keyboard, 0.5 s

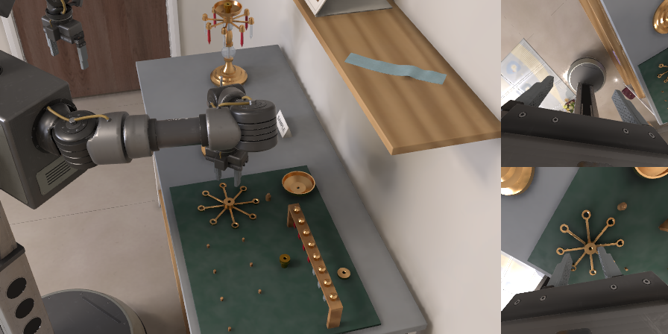R -48 1206 1266, 2 100 5, 90 0 -43, 49. L -502 948 1487, 0 100 0, 82 0 -57, 110. Base. Camera 1312, 1 68 74, 100 -1 0

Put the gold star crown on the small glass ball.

R> d2 f14 s14 k2 j1
